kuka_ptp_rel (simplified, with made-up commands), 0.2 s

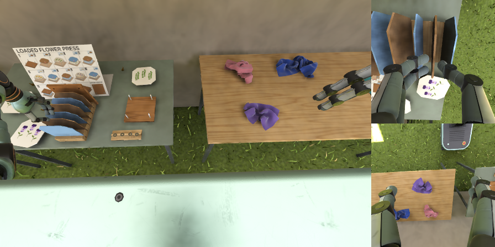R joints 34 109 134 -53 102 133, 278 -351 564, 0 0 -100, 0 100 0, 126, tips 0 -75 146, 12 74 147, -12 74 147. L joints 29 48 55 41 -93 -26, 480 630 198, 0 0 -100, -100 0 0, 15, tips 0 17 146, 12 -15 146, -12 -15 146. Torso joints 862. Base. Camera 116 -2 803, 45 -1 -89, -3 -100 0

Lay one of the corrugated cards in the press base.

R: PTP_REL {A1 0.10, A2 -0.10, A3 0.05, A4 0.01, A5 0.10, A6 0.09}
L: PTP_REL {A1 -0.20, A2 -1.43, A3 -2.52, A4 -1.09, A5 2.61, A6 -1.30}
